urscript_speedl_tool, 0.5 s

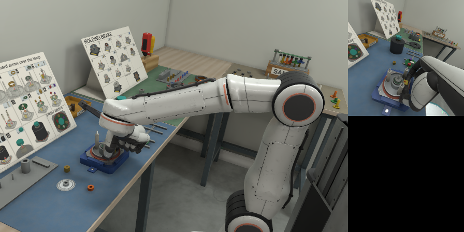R -116 601 852, -27 95 16, 43 -3 90, 2, tips 25 49 154, 26 81 156, 9 64 89, -14 61 79, -32 60 72. Base. Camera 1489, 6 45 89, 99 -14 0

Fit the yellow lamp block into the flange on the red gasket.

speedl(in_tool([0.000, 0.000, 0.000, 0.00, 0.00, 0.00]), a=5)
rq_move(239)
set_thumb([-0.002, -0.021, 0.004])
set_index([-0.004, 0.019, 0.005])
set_middle([0.000, 0.000, 0.000])
set_ring([0.000, 0.000, 0.000])
set_little([0.000, 0.000, 0.000])
set_base([0.000, 0.000, 0.000])
